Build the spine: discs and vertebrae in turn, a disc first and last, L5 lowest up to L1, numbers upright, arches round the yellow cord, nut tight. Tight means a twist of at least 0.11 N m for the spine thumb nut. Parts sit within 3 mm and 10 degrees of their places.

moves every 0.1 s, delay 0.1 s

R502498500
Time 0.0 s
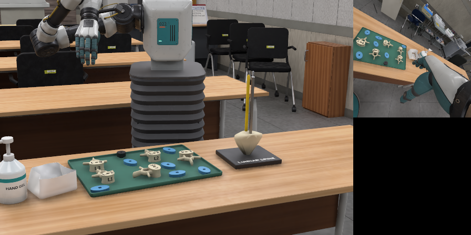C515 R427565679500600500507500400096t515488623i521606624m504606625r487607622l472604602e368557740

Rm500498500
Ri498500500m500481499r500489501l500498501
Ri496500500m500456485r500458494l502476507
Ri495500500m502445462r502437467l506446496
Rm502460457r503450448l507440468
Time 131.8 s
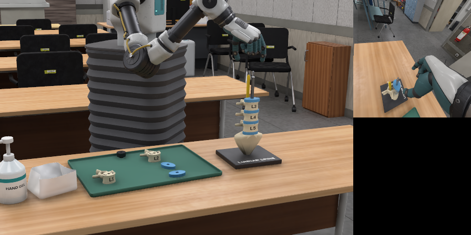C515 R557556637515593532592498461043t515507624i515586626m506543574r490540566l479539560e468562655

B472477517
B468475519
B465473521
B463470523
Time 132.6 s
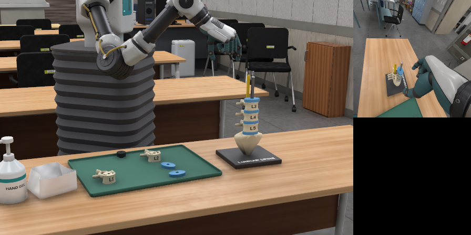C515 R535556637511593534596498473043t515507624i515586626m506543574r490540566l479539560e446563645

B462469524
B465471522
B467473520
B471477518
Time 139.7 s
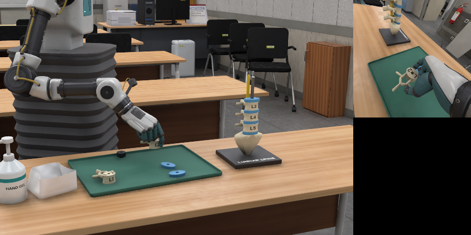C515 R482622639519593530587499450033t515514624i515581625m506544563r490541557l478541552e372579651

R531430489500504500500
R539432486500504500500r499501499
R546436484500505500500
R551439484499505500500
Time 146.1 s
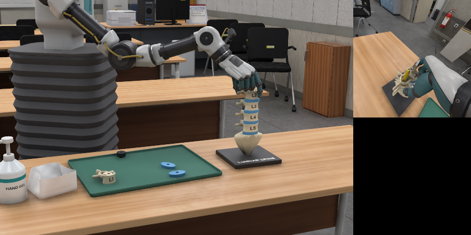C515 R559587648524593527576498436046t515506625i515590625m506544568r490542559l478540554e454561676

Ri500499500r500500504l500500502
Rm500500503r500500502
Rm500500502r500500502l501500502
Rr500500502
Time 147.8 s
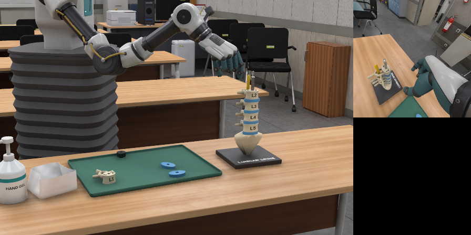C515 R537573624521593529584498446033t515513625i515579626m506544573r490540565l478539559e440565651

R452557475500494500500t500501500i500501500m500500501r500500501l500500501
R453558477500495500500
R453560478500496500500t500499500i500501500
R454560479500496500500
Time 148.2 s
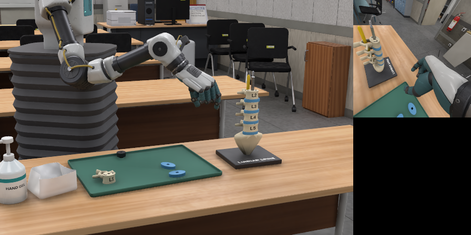C515 R520595614519593530588498452032t515515624i515579625m506544574r490540566l478539559e416571639

R456562481500497500500t500503500i500497500
R460562483500497500500t500508499i500493499m500500498r500500498l501500498
R468556488t500501500i500499500m500500501r500500501l501500500
R478545492i500502500m500500501r500500501
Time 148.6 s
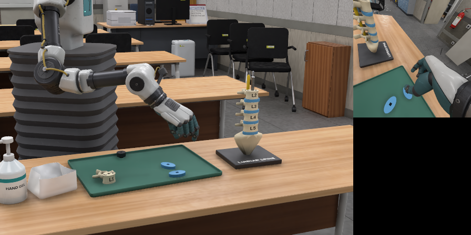C515 R505618607517593531589498455024t515520624i515574625m506544573r490540565l479539558e401572635

R488529496
R495515499
hold
hold
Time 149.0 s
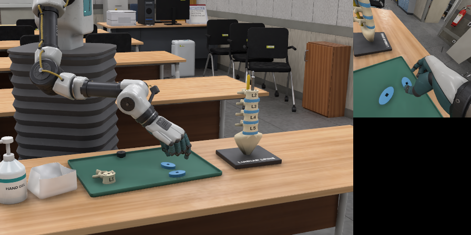C515 R502627606517593531589498455029t515517624i515577625m506544575r490540566l479539559e399573636

hold
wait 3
R501498501
hold
hold
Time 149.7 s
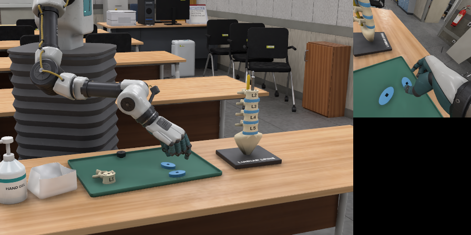C515 R502626606517593531589498455029t515517624i515577625m506544575r490540566l479539559e400573636

hold
R499512501
R499526502
R498533502
R499528501
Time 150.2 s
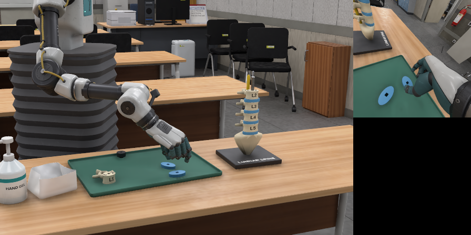C515 R502633606517593531589498455029t515517624i515577625m506544575r490540566l479539559e402575639

R500520501
R500514501
R500506501
hold
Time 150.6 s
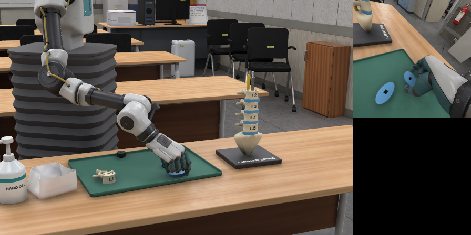C515 R502640606518593531589498455030t516516624i515577625m506544575r490540566l479539559e405575641

Rt499500500
Rt499506500i500495500
Rt499512500i500489500
Ri500489500
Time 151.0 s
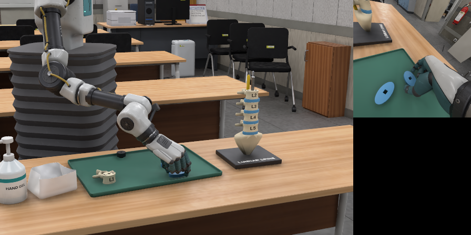C515 R502640606517593531589498455024t516519625i515573625m506544574r490540566l479539559e405575641

Rt499504500i500497500m500500499r500500499
R499501501t499504499i501498499m500500497r500500497l500500497
Rt499508499i501494499
Rm500500497r500500497
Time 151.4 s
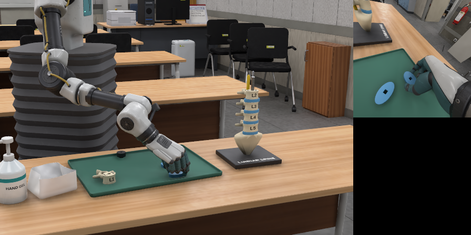C515 R502640606517593531589498455021t517521625i516571625m506544572r490540564l479539557e405575641

Rt499508499m500500497r500500497l500500498
Rm500500497r500500497l500500498
Rm500500497l500501498
R500493501m500500497r500501498
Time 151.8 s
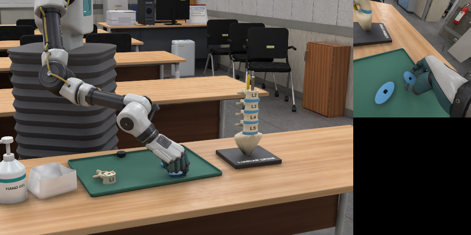C515 R502640606517593531589498455020t517522625i516570626m506544568r490540561l478540555e405575641

R500480501
R504463501t499506499
R509449502500501500500t501505499i500495499
R519440504m500500501
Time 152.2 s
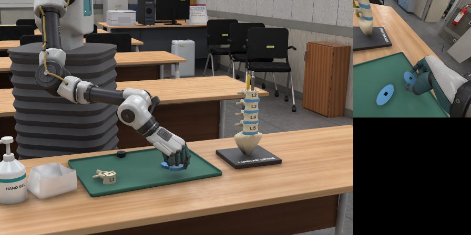C515 R503630606517593531589498455020t515522625i515571626m506544566r490541559l478540554e402574638

R530435504500502500500r500500501
R540433506500502500500
R546434508500503500500
R549436510500503500500
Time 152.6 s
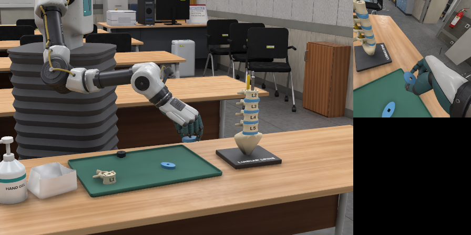C515 R517606608518593531588498452020t516522625i515571626m506544567r490541560l478540554e413571637

R550439512
R552439515500502500500
R552441517500502500500
R552443520
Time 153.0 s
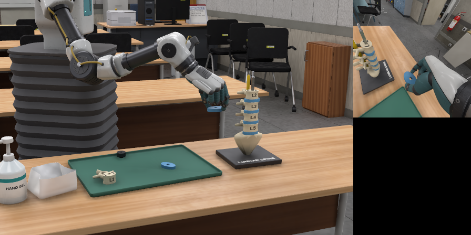C515 R536584613519593531586499450020t516522625i515571626m506544567r490541560l478540554e436564644

R553444523499501499500
R553447528499501499500
R551452532
R544462533500501500500
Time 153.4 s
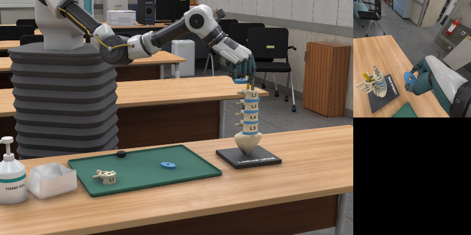C515 R556565623520593530586498449020t516522625i515571626m506544567r490541560l478540554e457549654

R535474530500501500500
R521486521
R510493511
hold
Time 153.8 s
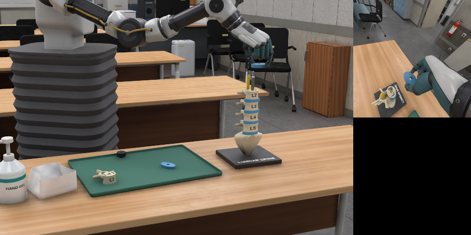C515 R566558631520593530586499448020t516522625i515571626m506544567r490541560l478540554e465539661

hold
hold
hold
hold
R498499503
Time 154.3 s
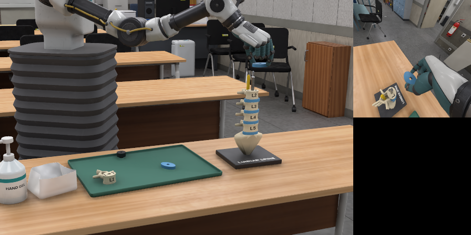C515 R566559631520593530585499448020t516522625i515571626m506544567r490541560l478540554e465539661

hold
hold
hold
R497499506500501500500
R496500512500503500500
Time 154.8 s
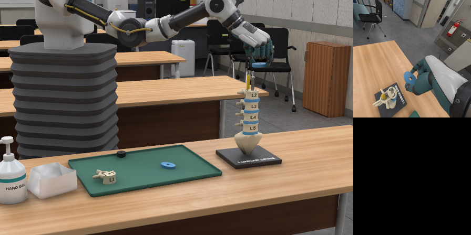C515 R565559632520593530585498448020t516522625i515571626m506544567r490541560l478540554e465540661

R495502521500505500500
R495503526499506500500
R494505529499507500500
R494505528500507500500
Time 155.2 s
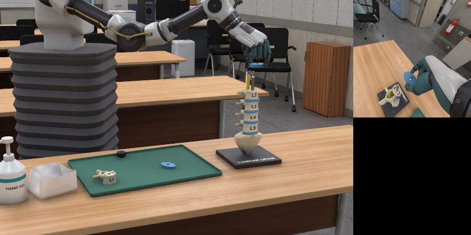C515 R564560639522593528582498443020t516522625i515571626m506544567r490541560l478540554e463546668

R495505522500505500500
R496505515500503500500
R498506507
R499505503
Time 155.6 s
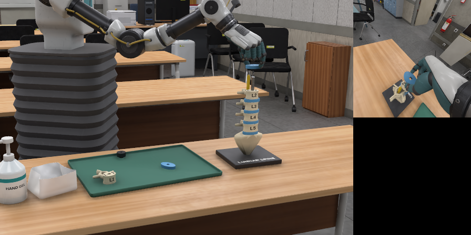C515 R562563646523593527578498438020t516522625i515571626m506544567r490541560l478540554e462550673

R499506501
R499506501
R499507502
R499508502
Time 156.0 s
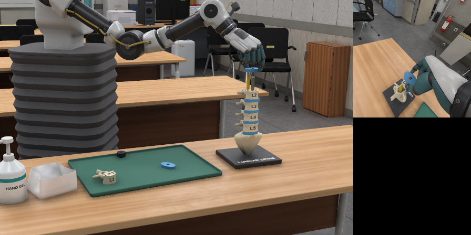C515 R562566646523593527578498438020t516522625i515571626m506544567r490541560l478540554e461552673

R499509502
R499509501
R499508501
R499507501
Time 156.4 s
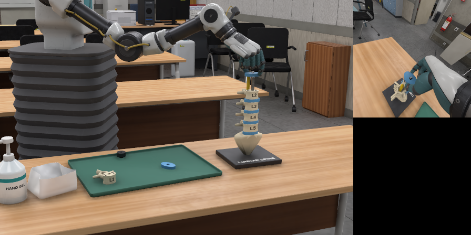C515 R562570646524593527578498438020t516522625i515571626m506544567r490541560l478540554e460553673

R499505501
hold
hold
hold
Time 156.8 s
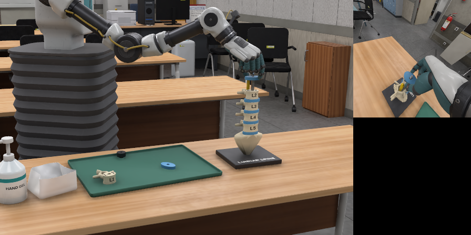C515 R562572646523593527578498438020t516523624i515571626m506544567r490541560l478540554e460553673

hold
R499498502
R499505502
R499517502
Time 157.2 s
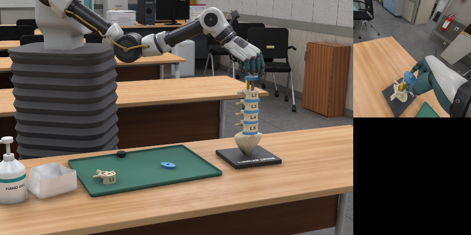C515 R562572646523593527578498438020t516523624i515571626m506544567r490541560l478540554e459554673

R499524501
R499522501
R499512501t501502500i500497500
R498505502t499500500i500500501
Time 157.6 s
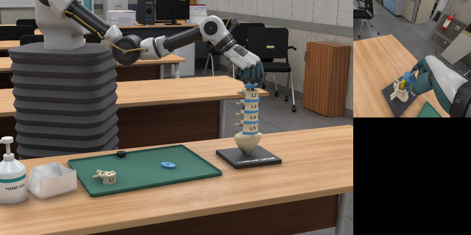C515 R562580646523593527578498438020t516523624i515571626m506544567r490541560l478540554e458556674

Rt500498500i500502500
Rt500496500i500504500
Rt500492500i500507499m500500502r500500501l500500501
R500498501t500494500m500500504r500500502l500500502
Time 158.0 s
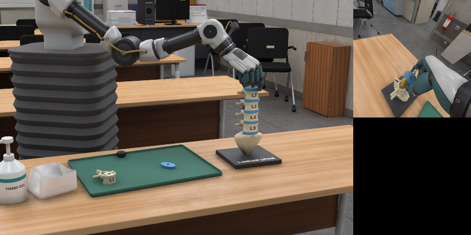C515 R562581646523593527578498438025t515520625i515575626m506544567r490541560l478540554e457556674

Rm500500505l500500503
Rm500500504r500500502l500500502
Ri501500500m500500503r500500502l500500502
hold
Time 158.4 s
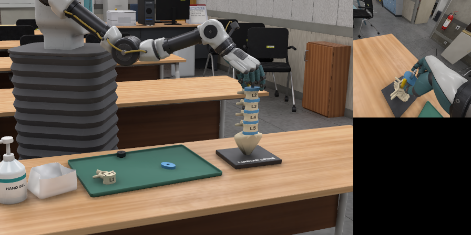C515 R562581646523593527578498438032t515515625i515580625m506544574r490541564l478540558e458556674

Ri500499500r500500502
hold
Rl500499501
R499496501r500499501
R498486500l501499501
R496473498
R493457493
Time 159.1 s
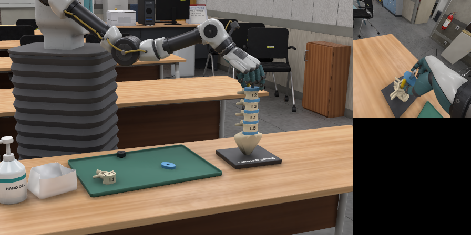C515 R562578646523593527578498438031t515515625i515579625m506544574r490540566l479539559e458555673

R487449488500499500500
R479448480500495500500
R470457473500490500500
R456480467500482500500
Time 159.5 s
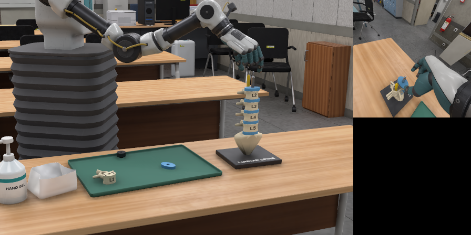C515 R557561640523593528580498440031t515515625i515579625m506544574r490540566l479539559e458553666

R444501464500477500500
R435518465500475501500
R433522468500476500500
R433525473501478500500
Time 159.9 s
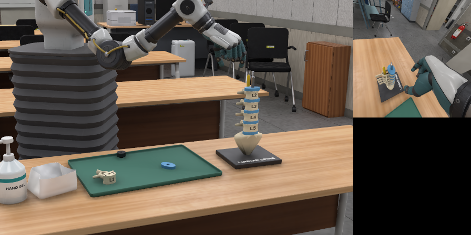C515 R537562626515594532593498464031t515515625i515579625m506544574r490540566l479539559e440560643

R433527475501479500500
R433529477501481501500
R433530477500483501500
R433532478501484500500
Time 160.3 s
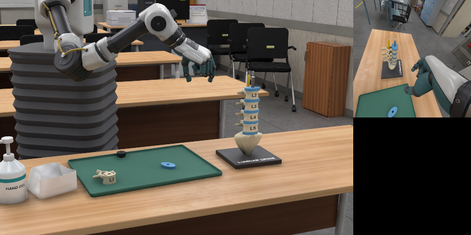C515 R512573616505594535599498490031t515515625i515579625m506544574r490540566l479539559e410556620

R434533478501485500500
R434536477501486500500
R437537478500487500500
R438541477500488500500
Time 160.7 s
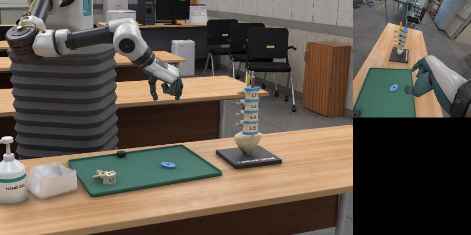C515 R488586607499593536600498509031t515515625i515579625m506544574r490540566l479539559e385532606

R440542478500489500500
R443545478500490500500
R446548479500490500500t500501500i500499500
R453552481501490500500
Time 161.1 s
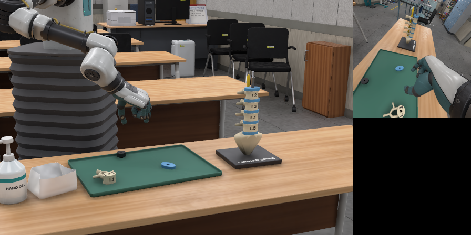C515 R466602598494594535597498523031t515515625i515579625m506544574r490540566l479539559e381522603

R459553483500491501500
R472547489500494501500
R483536495500496501500
R493520499
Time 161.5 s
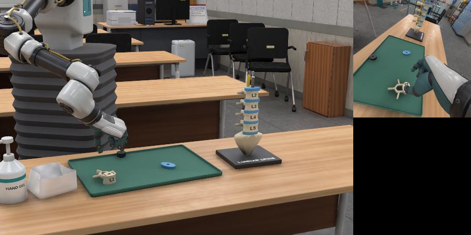C515 R452621591491593535595498532030t515515625i515578625m506544574r490540566l479539559e381542610

hold
hold
hold
hold
hold
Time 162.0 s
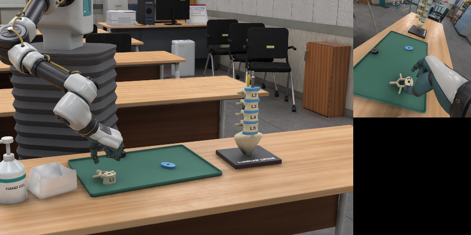C515 R451625591490593535594498533030t515515625i515578625m506544574r490540566l479539559e382544611

R501498501
hold
R501498501
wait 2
R502510499499497500500
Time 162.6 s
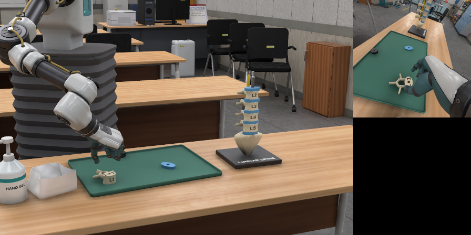C515 R452625591490593535594498533030t515515625i515578625m506544574r490540566l479539559e382544611

R504521498499494500500
R504528500
R503525501500497500500
R500520501
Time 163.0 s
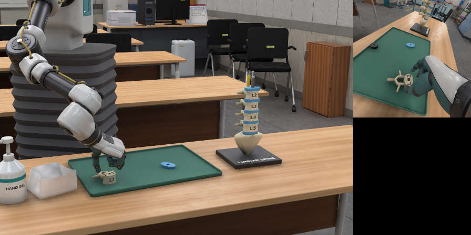C515 R453634590488593534592498538030t515515625i515578625m506544574r490540566l479539559e392554616

R500515502
R499508502
hold
hold
